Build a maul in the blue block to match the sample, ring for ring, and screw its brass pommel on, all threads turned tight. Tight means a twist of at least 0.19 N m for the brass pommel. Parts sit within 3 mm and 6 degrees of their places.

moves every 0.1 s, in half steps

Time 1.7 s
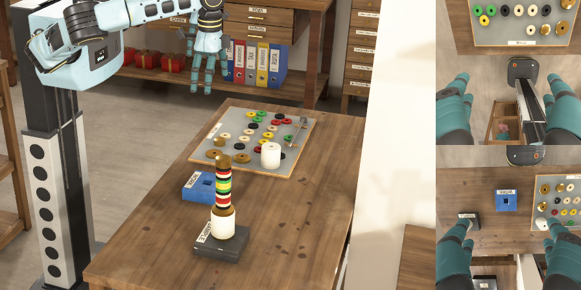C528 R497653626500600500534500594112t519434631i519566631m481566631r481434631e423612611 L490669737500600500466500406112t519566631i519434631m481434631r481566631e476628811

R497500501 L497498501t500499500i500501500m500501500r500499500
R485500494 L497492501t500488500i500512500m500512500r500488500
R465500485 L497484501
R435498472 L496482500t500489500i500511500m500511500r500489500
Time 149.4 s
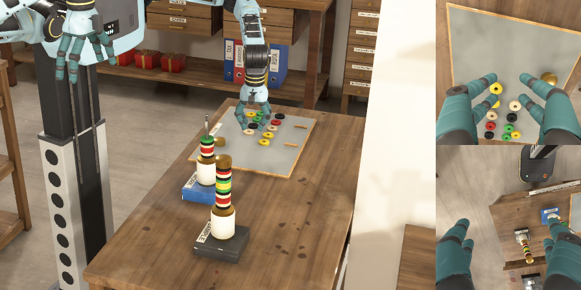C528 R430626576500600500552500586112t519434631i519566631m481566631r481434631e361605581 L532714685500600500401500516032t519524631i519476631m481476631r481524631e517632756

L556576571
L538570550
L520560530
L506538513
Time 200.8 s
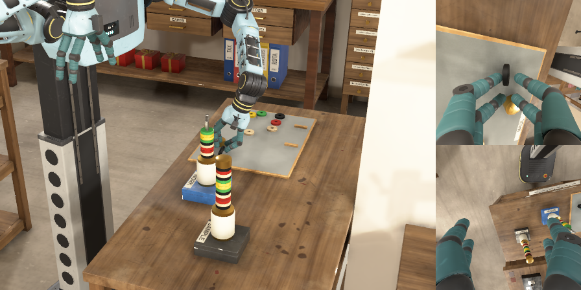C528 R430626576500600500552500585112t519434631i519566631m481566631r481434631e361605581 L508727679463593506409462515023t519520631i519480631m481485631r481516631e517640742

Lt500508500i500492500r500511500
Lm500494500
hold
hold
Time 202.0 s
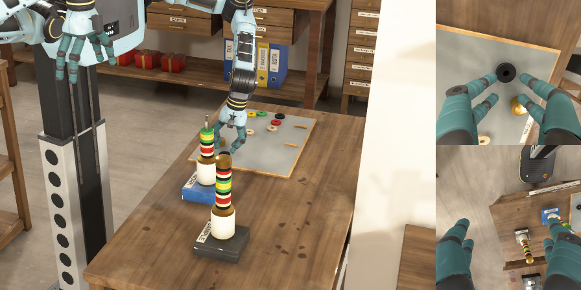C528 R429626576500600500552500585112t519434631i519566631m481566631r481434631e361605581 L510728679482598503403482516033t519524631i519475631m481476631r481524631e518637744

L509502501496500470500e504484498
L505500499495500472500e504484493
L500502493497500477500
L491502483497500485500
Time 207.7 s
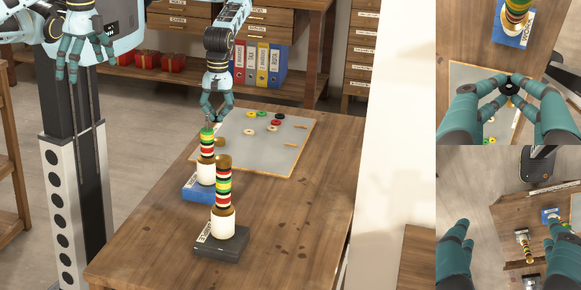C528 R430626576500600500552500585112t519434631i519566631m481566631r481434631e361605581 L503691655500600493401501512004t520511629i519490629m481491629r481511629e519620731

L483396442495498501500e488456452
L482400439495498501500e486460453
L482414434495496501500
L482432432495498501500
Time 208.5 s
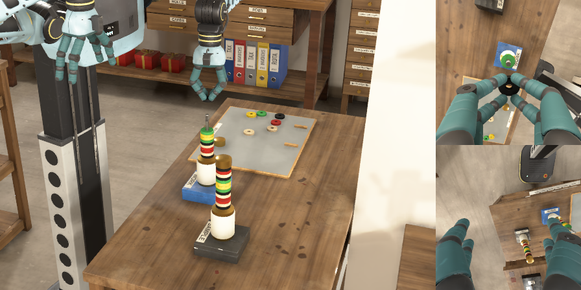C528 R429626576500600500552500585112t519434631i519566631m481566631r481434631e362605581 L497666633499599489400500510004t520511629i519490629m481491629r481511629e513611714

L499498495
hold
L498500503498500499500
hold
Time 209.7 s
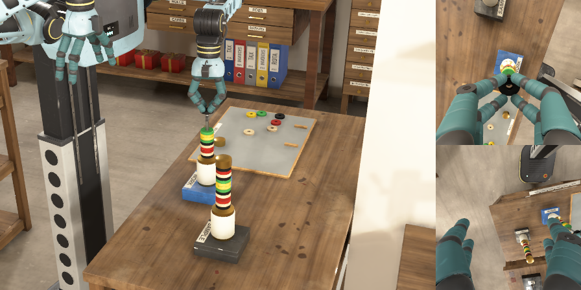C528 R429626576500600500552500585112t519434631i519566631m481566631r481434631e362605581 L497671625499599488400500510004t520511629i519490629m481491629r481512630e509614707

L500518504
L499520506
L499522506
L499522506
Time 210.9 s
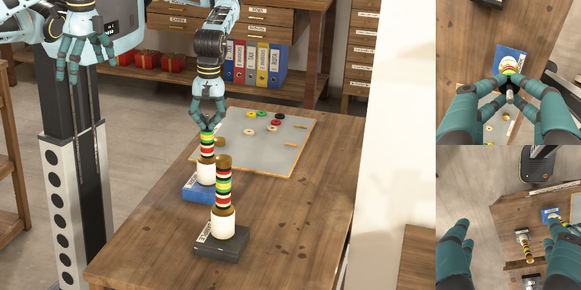C528 R430626576500600500552500585112t519434631i519566631m481566631r481434631e361605581 L497683625500600496400500509005t520511629i519490629m481491629r481511630e507619703

hold
hold
hold
hold
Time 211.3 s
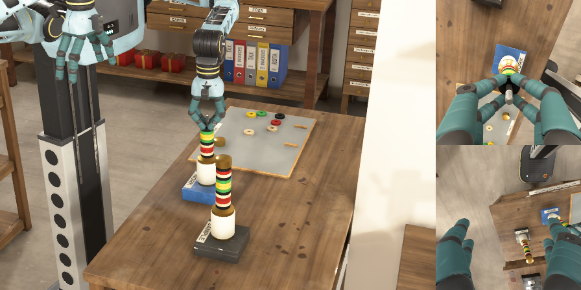C528 R429626576500600500552500586112t519434631i519566631m481566631r481434631e361605581 L497683625500600496400500509005t520511629i519490629m481491629r481511630e507619702

L499498502500502500500t499491496i500517492m500516492r500483492
L498498503500504500500t499500499i500505497m500504497r500494497
L500498504500506500500t499510502i500491501m500490501r500508501
L500498504500506500500t499513502i500486502m500485502r500512501
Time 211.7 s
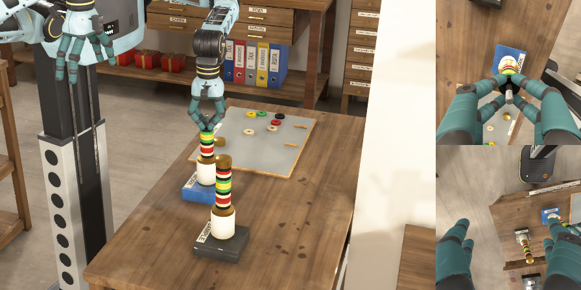C528 R429626576500600500552500585112t519434631i519566631m481566631r481434631e361605581 L497683625500600496401500511007t519513629i519490629m481491629r481512629e506619702

L500496504500506500500t499512502i500484502m500484503r500514502
L498494503500506500500i500491501m500490501r500508501
L499476506t500502500m500496500
L500458516m500499500
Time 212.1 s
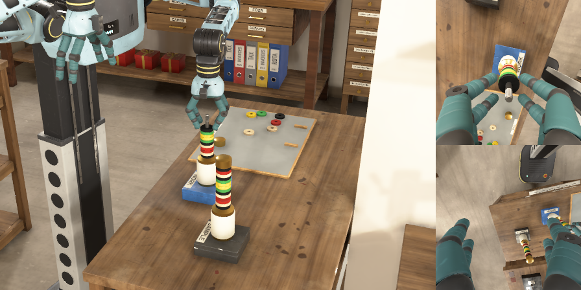C528 R430626576500600500552500585112t519434631i519566631m481566631r481434631e361605581 L497683625500600497401500515032t518524631i519476631m481476631r481524631e507619702

L504456553
L508470595e544474583
L515492626
L521512636
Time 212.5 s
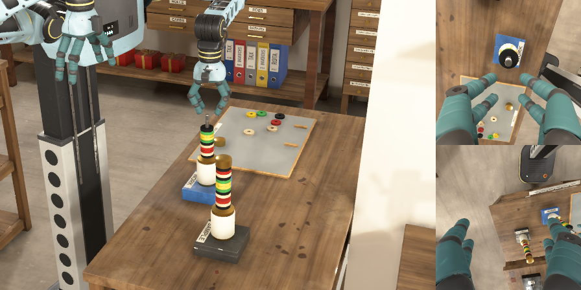C528 R429626576500600501552499585112t519434631i519566631m481566631r481434631e361605581 L498677638500600496401501515033t519524631i519476631m481476631r481524631e514614715

L529534630
L536552622503502502500
L541564613504502500500
L544570613e508524599
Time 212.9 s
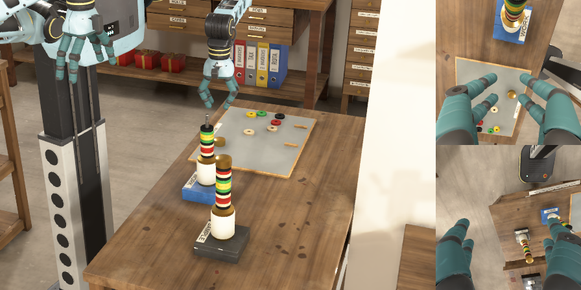C528 R430626576500600500552500585112t519434631i519566631m481566631r481434631e361606581 L505684659500600496401501516033t519524631i519476631m481476631r481524631e519617735

L545574611504500500500e500522592
L545574611e495520594
L545574611
L546572609503500499500
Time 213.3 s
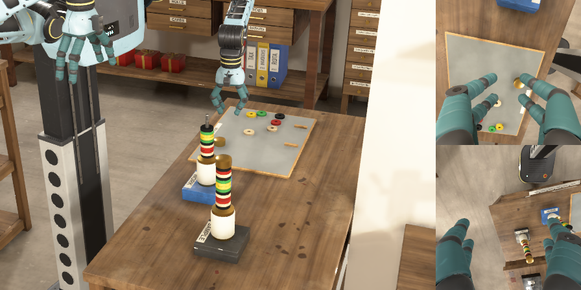C528 R429626576500600500552500585112t519434631i519566631m481566631r481434631e361606581 L513697678500600497401500516033t519524631i519476631m481476631r481524631e519621753

L546572609
L547572608503500499500
L547572608503500499500
L545572607e474514557
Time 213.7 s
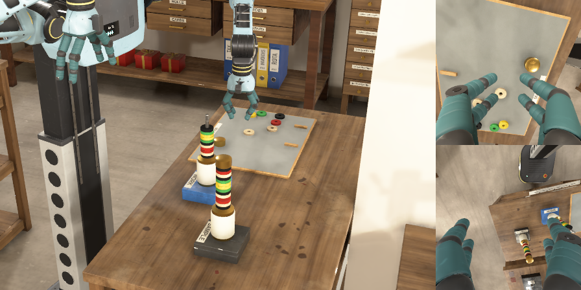C528 R430626576500600500552500585112t519434631i519566631m481566631r481434631e361605581 L522710697499600499401500516033t519524631i519476631m481476631r481524631e515626768

L539574596
L534578582504500498500
L521572556
L512562532
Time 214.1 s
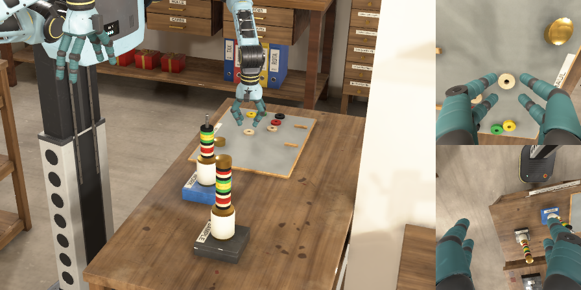C528 R430626577500600500552500585112t519434631i519566631m481566631r481434631e361605581 L528722711500600500401500516033t519524631i519476631m481476631r481524631e512629774

L504538514
hold
L499502502498500499500
hold
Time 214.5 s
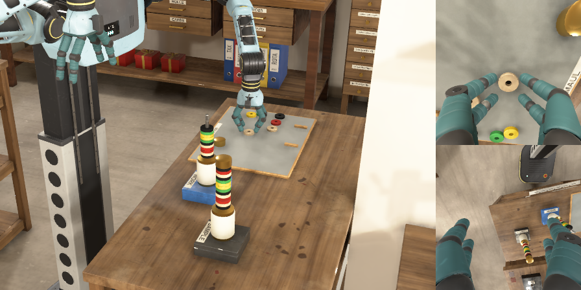C528 R430626576500600500552500585112t519434631i519566631m481566631r481434631e362605581 L529729713500600501401500516033t519524631i519476631m481476631r481524631e512630773

hold
hold
L499500502
hold
Le497510501
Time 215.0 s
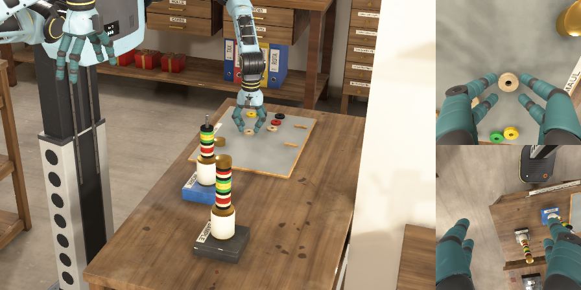C528 R430626576500600500552500585112t519434631i519566631m481566631r481434631e362605581 L529729713500600500401500516033t519524631i519476631m481476631r481524631e512630774

L499498502
hold
L499498502500500500500
hold
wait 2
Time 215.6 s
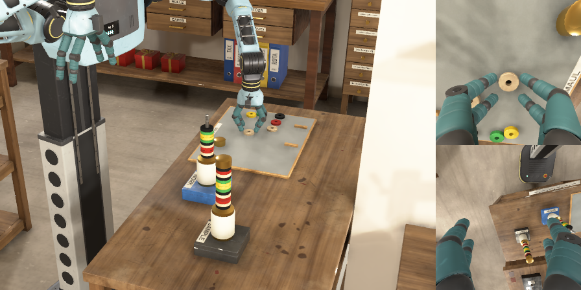C528 R430626576500600500552500585112t519434631i519566631m481566631r481434631e361605581 L529729713500600500401500516033t519524631i519476631m481476631r481524631e511631774

hold
L497500501
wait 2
L497504501
L497510501
L497514501
L497514501
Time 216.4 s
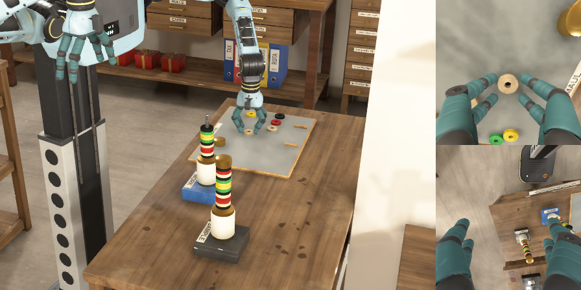C528 R430626576500600500552500585112t519434631i519566631m481566631r481434631e361605581 L529730713500600500401500516033t519524631i519476631m481476631r481524631e511632773

L498512499
L498508499
hold
L497502501
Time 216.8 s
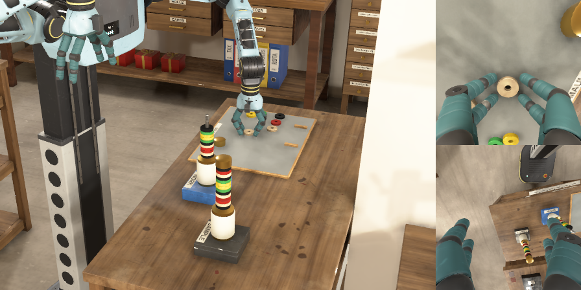C528 R430626576500600500552500585112t519434631i519566631m481566631r481434631e361605581 L529732713500600500401500516033t519524631i519476631m481476631r481524631e512633772

hold
hold
Lt500496500i500505500m500505500r500495500
hold
Lt500496500r500495500
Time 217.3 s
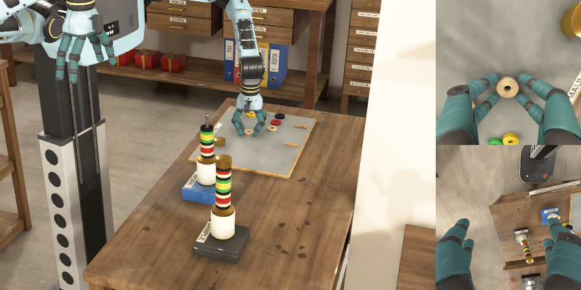C528 R430626576500600500552500585112t519434631i519566631m481566631r481434631e361605581 L529732713500600500401500516027t519522631i519479631m481478631r481521631e512633772

Lt500496500i500505500m500505500r500495500
Lt500496500i500505500m500505500r500495500
Lt500496500m500505500r500495500
Lt500496500i500505500m500505500r500495500
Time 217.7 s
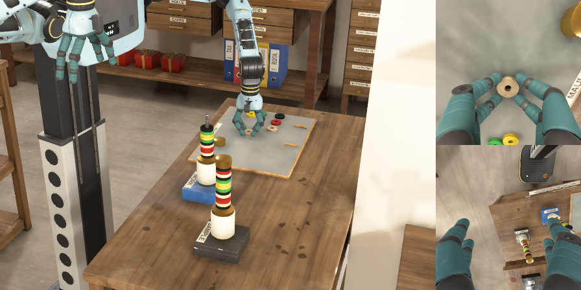C528 R430626576500600500552500585112t519434631i519566631m481566631r481434631e361605581 L529732713500600500401500516017t519517631i519484631m481483631r481516631e512633772

Lt500496500i500502500m500505500r500499500
Lt500498500i500499500m500500499r500501500
Lt500496498i500509496m500509496r500490496
L499502502t500490496i500519492m500518492r500481492
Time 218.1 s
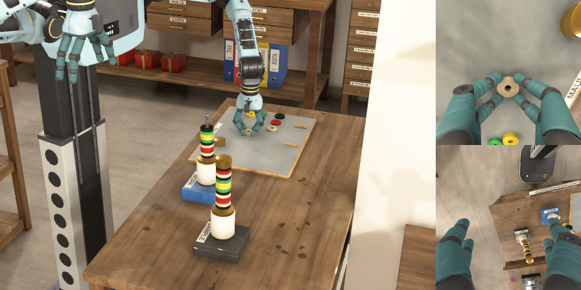C528 R430626576500600500552500585112t519434631i519566631m481566631r481434631e362605581 L529732713500600500401500516015t519515631i519484631m481484631r481516631e512633772

Lt500486493i500525488m500524489r500475488
Lt500488495i500520491m500519491r500479490
Lt499492497i500516493m500515493r500483492
Lt499492497i500517492m500517492r500482491
Lt499491496i500518491m500518491r500481490
Li500519491m500519491r500479490
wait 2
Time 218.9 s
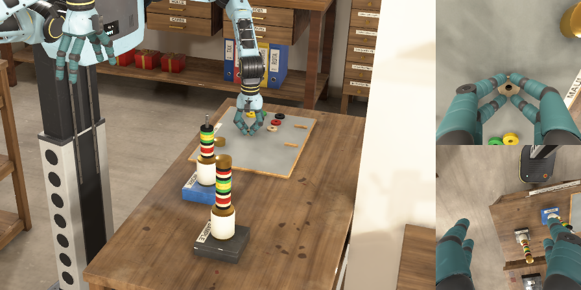C528 R429626576500600500552500585112t519434631i519566631m481566631r481434631e362605581 L529732713500600500401500516003t520509629i519490629m481490629r481511630e512633772

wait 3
L499500502
L497484498
L494460490
L485436466497500501500
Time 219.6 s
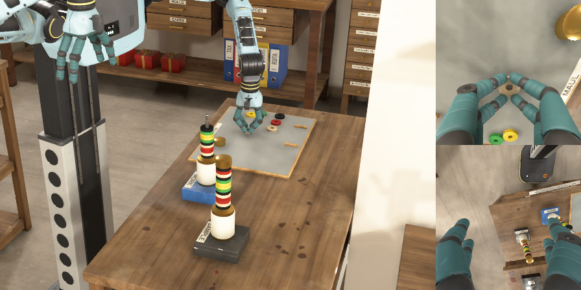C528 R430626576500600500552500585112t519434631i519566631m481566631r481434631e362605581 L528728712500600500401500516002t520509628i519491629m481491629r481512630e512632773

L474420441
L465416420496498500500
L463416407496498500500
L461418404495498501500e525478448
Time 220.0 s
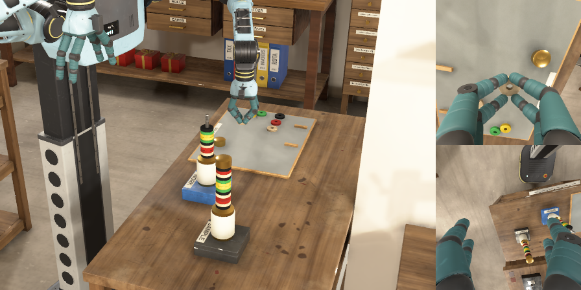C528 R430626576500600500552500585112t519434631i519566631m481566631r481434631e361605581 L523713697500600498401501515000t521508628i519492629m481492629r481512631e514629770

L461420404496498502500
L463420405495496501500
L461420404
L460420405495498501500
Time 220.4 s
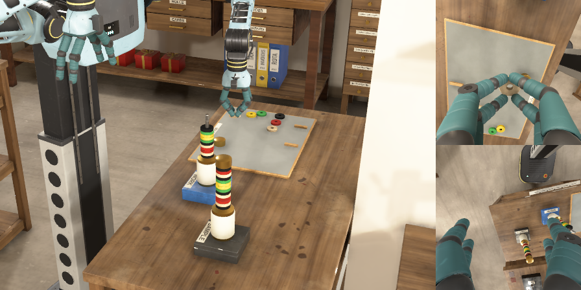C528 R430626576500600500552500585112t519434631i519566631m481566631r481434631e361605581 L516699680500600495401500513000t521508628i519492629m481492629r481512631e518625758

L458420404495498501500
L460420405495498501500e511472416
L460420405495498501500e508468414
L462418406495498501500
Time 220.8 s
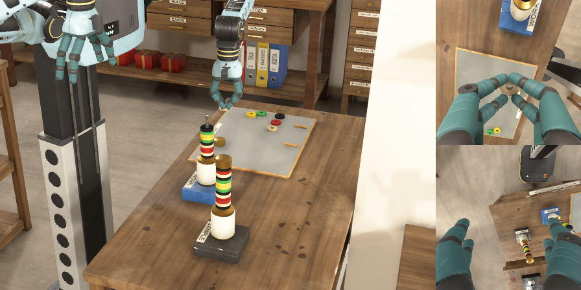C528 R430626576500600500552500585112t519434631i519566631m481566631r481434631e361605581 L509685663499600492401500512000t521508628i519492629m481492629r481512631e520621744

L462420406495496501500
L462420406495496501500
L462424406493498500500
L463434407
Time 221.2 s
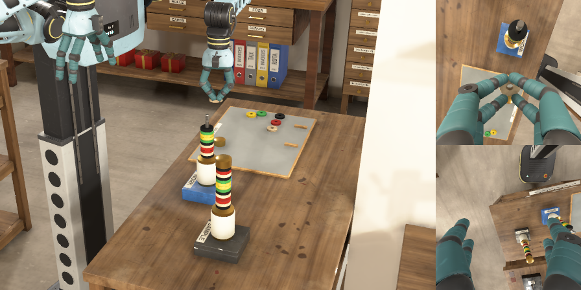C528 R429626576500600500552500585112t519434631i519566631m481566631r481434631e361605581 L502671646499599490400500510000t521508628i519492629m481492629r481513631e518616728

L465450413496498500500e473474415
L475468428e474480429
L483482446e478492446
L490492469e487502467
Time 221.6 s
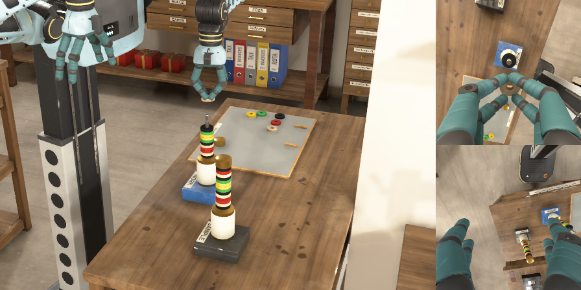C528 R429626576500600500552500585112t519434631i519566631m481566631r481434631e362605581 L497666633499599489400500509000t521508628i519492629m481492629r481513631e513612715

L493498484e492504482
L499500495e495498493
Le498500496
hold
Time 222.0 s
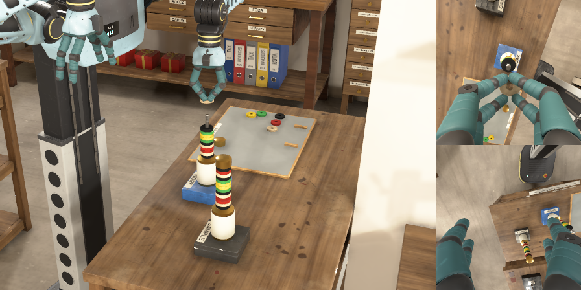C528 R430626576500600500552500585112t519434631i519566631m481566631r481434631e362605581 L497666631499599488400500509000t521508628i519492629m481492629r481513631e512612712

hold
hold
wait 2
L499498506
hold
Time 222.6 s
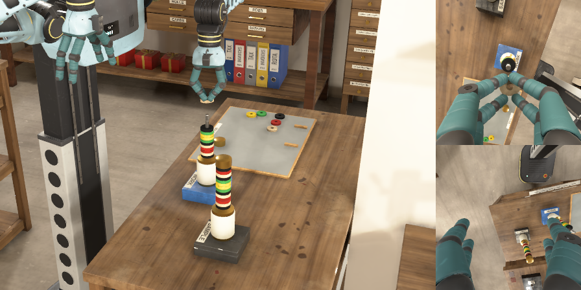C528 R429626576500600500552500585112t519434631i519566631m481566631r481434631e361605581 L497666631499599488400500509000t521508628i519492629m481492629r481513631e512613712

hold
L500500504
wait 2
L500508479
L501518459
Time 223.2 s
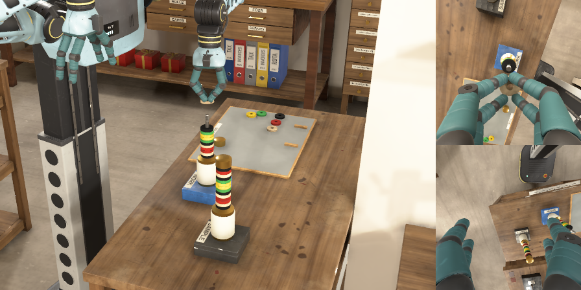C528 R430626576500600500552500585112t519434631i519566631m481566631r481434631e361605581 L497667629499599488400500509000t521508628i519492629m481492629r481513631e512613712

L500524461
L499522478
L500518496
L500518504
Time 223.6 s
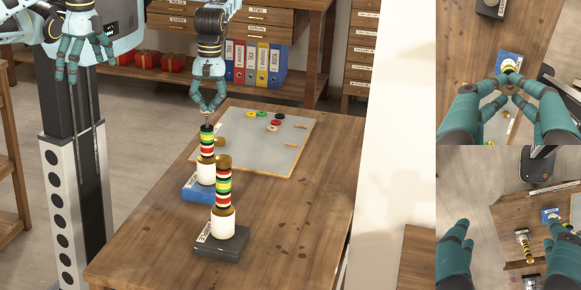C528 R429626576500600500552500585112t519434631i519566631m481566631r481434631e361605581 L497671625499599489400500509000t521508628i519492629m481492629r481513631e509615707

L500518507
L499518506
L499518506
L499520506
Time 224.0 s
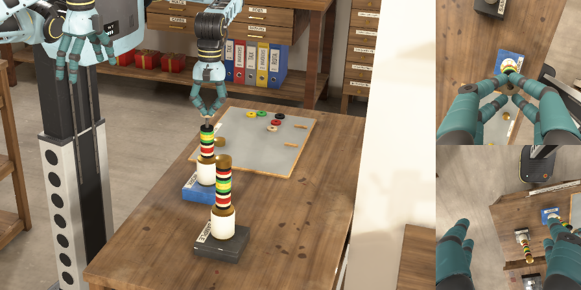C528 R429626576500600500552500585112t519434631i519566631m481566631r481434631e361605581 L497674625499599488400500509000t521508628i519492629m481492629r481513631e510617707

L499522506
L499524506
L498526503504500500500
L499526502510500499500
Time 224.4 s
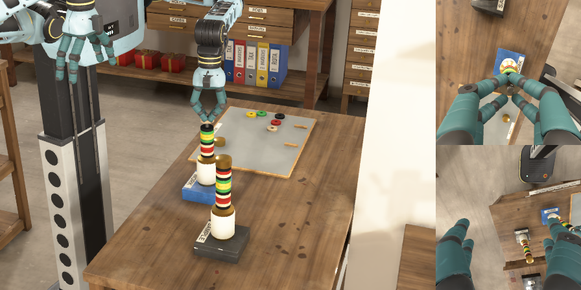C528 R430626576500600500552500585112t519434631i519566631m481566631r481434631e361605581 L497679625499599490400500509000t521508628i519492629m481492629r481513631e510619707

L498522499512500500500
L498514499
L497506501503500499500
hold
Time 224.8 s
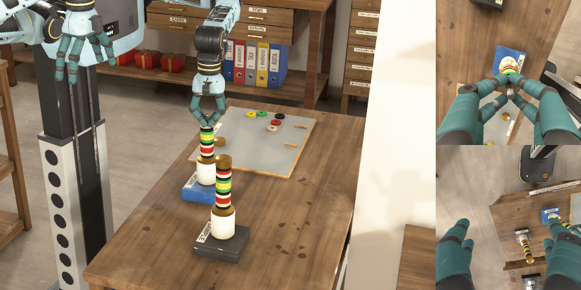C528 R429626576500600500552500585112t519434631i519566631m481566631r481434631e361605581 L497681625499600495400500509000t521508628i519492629m481492629r481513631e508620704

hold
hold
hold
L499500502500502500500i500516491m500516491
L498498503500506500500t498497499i500509495m500509495r500485493
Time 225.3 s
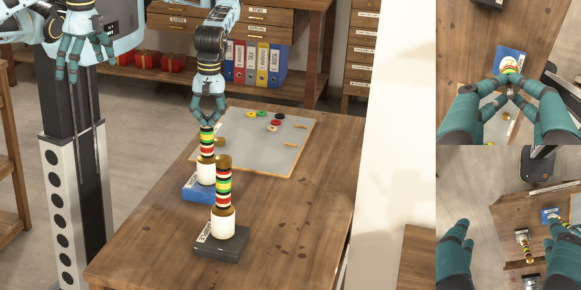C528 R430626576500600500552500585112t519434631i519566631m481566631r481434631e361605581 L497681625499600494400500509000t521508628i519492629m481492629r481513631e507620704

L500498504500506500500t498508502i500495500m500495500r500499498
L500498504500506500500t498515503i500485502m500485502r500510500
L500498504500506500500t498516502i500483502m500483502r500512500
L498494503500506500500m500487502
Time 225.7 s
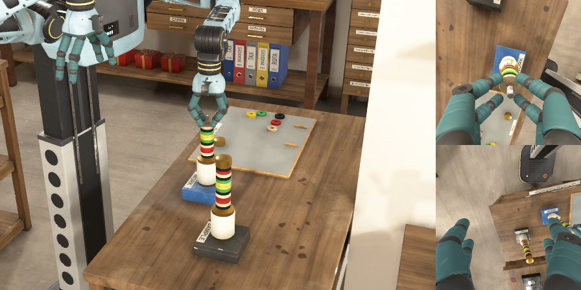C528 R429626576500600500552500585112t519434631i519566631m481566631r481434631e361605581 L497681625499600495401500513023t519521631i519482630m481481630r481519631e507620704

L499474506i500494501m500494501e499482502
L500456516t500501500r500502500
L503456555
L509472597
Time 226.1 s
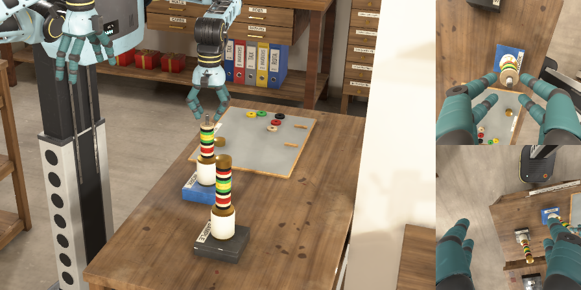C528 R429626576500600500552500586112t519434631i519566631m481566631r481434631e361605581 L497676628499600495401500515033t519525631i519476631m481476631r481524631e509617707

L518492626500502500500
L528508636e543498622
L540528631e532504617
L549542623504500500500
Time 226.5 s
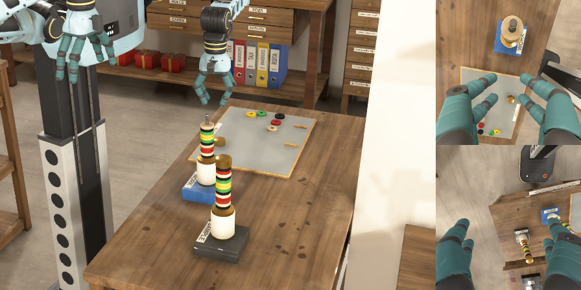C528 R430626577500600500552500585112t519434631i519566631m481566631r481434631e361606581 L502676650500600493401501516033t519525631i519476631m481476631r481524631e518616728

L556552615
L561558611
L563560610504500500500
L565560611504500500500
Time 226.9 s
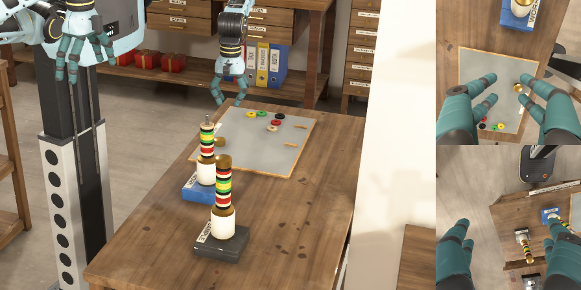C528 R429626576500600501552499585112t519434631i519566631m481566631r481434631e361606581 L511684666500600495401500516033t519525631i519476631m481476631r481524631e520620747

L565558611e485514591
L563558610504500500500
L564558609
L563558608
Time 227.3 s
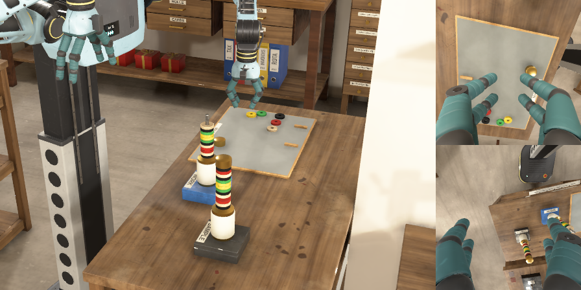C528 R430626576500600500552500585112t519434631i519566631m481566631r481434631e361606581 L525696688499600497401499516033t519525631i519476631m481476631r481524631e517623763

L564560609504500498500
L563558608
L563558608e475508548
L563558608503500499500e477506540
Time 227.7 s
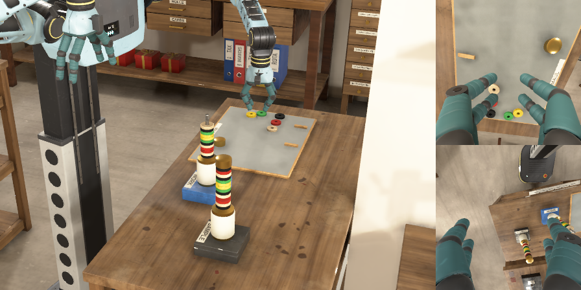C528 R430626576500600500552500585112t519434631i519566631m481566631r481434631e361605581 L537707706499600498401500516033t519525631i519476631m481476631r481524631e512626775

L563558608e478508534
L562560605e484510523
L555564596502500497500
L549568583
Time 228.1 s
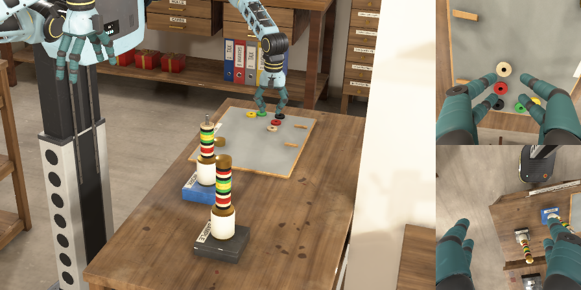C528 R430626576500600500552500585112t519434631i519566631m481566631r481434631e361605581 L548718725499600499401499516033t519525631i519476631m481476631r481524631e509627780

L532566557
L518558533501500498500
L506536513
hold
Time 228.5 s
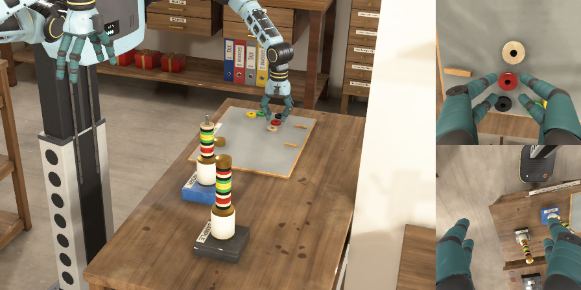C528 R430626577500600500552500585112t519434631i519566631m481566631r481434631e361605581 L553729733499600500401499516033t519525631i519476631m481476631r481524631e509631778

hold
hold
hold
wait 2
L499500497
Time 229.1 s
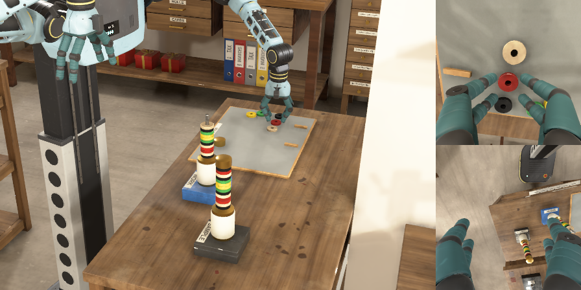C528 R430626576500600500552500585112t519434631i519566631m481566631r481434631e361605581 L553729733500600500401500516033t519525631i519476631m481476631r481524631e509631778

L498500496
hold
hold
hold
L497504501
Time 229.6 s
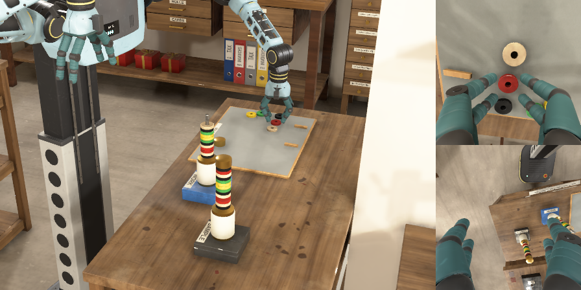C528 R430626576500600500552500585112t519434631i519566631m481566631r481434631e361605581 L553729732500600500401500516033t519525631i519476631m481476631r481524631e509631778

L497508501
L497512501
L499512502
L499512502
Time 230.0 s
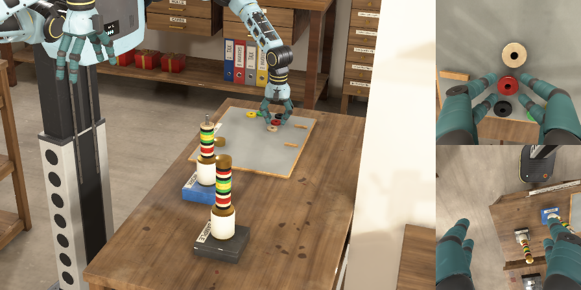C528 R430626576500600500552500585112t519434631i519566631m481566631r481434631e361605581 L553731732500600500401500516033t519525631i519476631m481476631r481524631e510632777

L499508502
L497506501
hold
hold
